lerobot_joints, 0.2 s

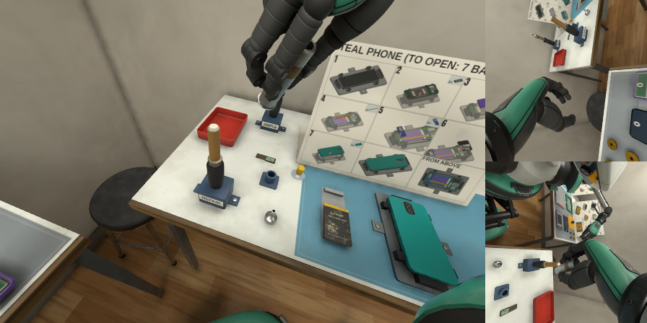R joints -67 117 131 122 128 -84 -45, 388 -121 1072, 39 12 -91, -31 95 -1, 15, tips 15 32 124, 24 62 125, 6 62 125, -11 43 56, -22 42 51. L joints 77 102 -38 123 124 -63 -60, 458 311 966, 41 10 -91, -24 97 -1, 32, tips 15 -23 124, 24 -70 125, 6 -71 125, -10 -40 66, -21 -39 59. Torso joints 118. Base. Head -16 30. Camera 218 -25 1145, 64 -24 -73, -26 -96 8
{"right_j1.pos": -66.8, "right_j2.pos": 116.9, "right_j3.pos": 131.2, "right_j4.pos": 121.7, "right_j5.pos": 127.6, "right_j6.pos": -83.6, "right_j7.pos": -44.8, "right_grip.pos": 16, "right_thumb_x.pos": 15.2, "right_thumb_y.pos": 32.5, "right_thumb_z.pos": 124.1, "right_index_x.pos": 24.0, "right_index_y.pos": 62.3, "right_index_z.pos": 124.9, "right_middle_x.pos": 5.7, "right_middle_y.pos": 62.5, "right_middle_z.pos": 124.6, "right_ring_x.pos": -10.5, "right_ring_y.pos": 42.7, "right_ring_z.pos": 55.6, "right_little_x.pos": -22.1, "right_little_y.pos": 41.7, "right_little_z.pos": 51.0, "left_j1.pos": 76.6, "left_j2.pos": 102.4, "left_j3.pos": -38.1, "left_j4.pos": 123.4, "left_j5.pos": 123.7, "left_j6.pos": -62.9, "left_j7.pos": -60.5, "left_grip.pos": 34, "left_thumb_x.pos": 14.9, "left_thumb_y.pos": -22.9, "left_thumb_z.pos": 124.4, "left_index_x.pos": 23.8, "left_index_y.pos": -70.0, "left_index_z.pos": 125.0, "left_middle_x.pos": 6.4, "left_middle_y.pos": -70.6, "left_middle_z.pos": 124.8, "left_ring_x.pos": -9.7, "left_ring_y.pos": -40.2, "left_ring_z.pos": 66.0, "left_little_x.pos": -21.0, "left_little_y.pos": -39.4, "left_little_z.pos": 59.3, "t1.pos": 117.5, "forward.pos": 0.0, "left.pos": 0.0, "turn_left.pos": 0.0, "pan.pos": -16.0, "tilt.pos": 30.1}

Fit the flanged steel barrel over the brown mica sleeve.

{"right_j1.pos": -62.5, "right_j2.pos": 119.2, "right_j3.pos": 124.5, "right_j4.pos": 119.8, "right_j5.pos": 126.2, "right_j6.pos": -81.0, "right_j7.pos": -39.3, "right_grip.pos": 0, "right_thumb_x.pos": 16.1, "right_thumb_y.pos": 42.1, "right_thumb_z.pos": 121.3, "right_index_x.pos": 23.0, "right_index_y.pos": 57.6, "right_index_z.pos": 123.8, "right_middle_x.pos": 6.5, "right_middle_y.pos": 58.4, "right_middle_z.pos": 123.2, "right_ring_x.pos": -10.7, "right_ring_y.pos": 42.9, "right_ring_z.pos": 55.2, "right_little_x.pos": -21.5, "right_little_y.pos": 41.3, "right_little_z.pos": 51.4, "left_j1.pos": 76.6, "left_j2.pos": 102.4, "left_j3.pos": -38.2, "left_j4.pos": 123.3, "left_j5.pos": 123.7, "left_j6.pos": -62.9, "left_j7.pos": -60.6, "left_grip.pos": 34, "left_thumb_x.pos": 15.0, "left_thumb_y.pos": -22.7, "left_thumb_z.pos": 124.4, "left_index_x.pos": 23.8, "left_index_y.pos": -70.7, "left_index_z.pos": 125.0, "left_middle_x.pos": 6.4, "left_middle_y.pos": -70.6, "left_middle_z.pos": 124.8, "left_ring_x.pos": -9.8, "left_ring_y.pos": -40.8, "left_ring_z.pos": 65.3, "left_little_x.pos": -20.8, "left_little_y.pos": -39.4, "left_little_z.pos": 59.4, "t1.pos": 117.7, "forward.pos": 0.0, "left.pos": 0.0, "turn_left.pos": 0.0, "pan.pos": -16.0, "tilt.pos": 30.1}
